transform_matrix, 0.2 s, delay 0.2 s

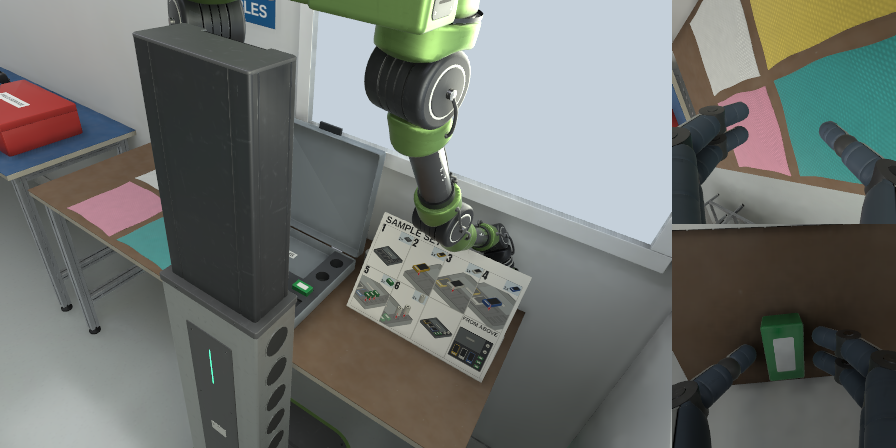R 559 -403 25, 8 6 -100, -3 100 6, 48, tips 0 -33 145, 12 32 147, -12 32 147. L 247 548 185, 29 51 -81, -37 -72 -59, 60, tips 0 39 146, 12 -38 147, -12 -38 147. Base. Camera -558 -476 982, 70 40 -59, 55 -83 9
right matrix: -0.997 -0.027 0.075 0.559 -0.022 0.998 0.058 -0.403 -0.077 0.056 -0.995 0.025; gripper: 0.048; thumb: 0.000 -0.033 0.145; index: 0.012 0.032 0.147; middle: -0.012 0.032 0.147
left matrix: 0.881 -0.372 0.292 0.247 -0.472 -0.719 0.509 0.548 0.021 -0.586 -0.810 0.185; gripper: 0.060; thumb: 0.000 0.039 0.146; index: 0.012 -0.038 0.147; middle: -0.012 -0.038 0.147
base: 0.000 0.000 0.000

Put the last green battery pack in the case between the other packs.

right matrix: -0.997 -0.027 0.076 0.558 -0.022 0.998 0.058 -0.403 -0.077 0.056 -0.995 0.024; gripper: 0.041; thumb: 0.000 -0.029 0.144; index: 0.012 0.028 0.146; middle: -0.012 0.029 0.147
left matrix: 0.881 -0.372 0.292 0.247 -0.472 -0.720 0.509 0.548 0.021 -0.586 -0.810 0.185; thumb: 0.000 0.040 0.146; middle: -0.012 -0.039 0.147
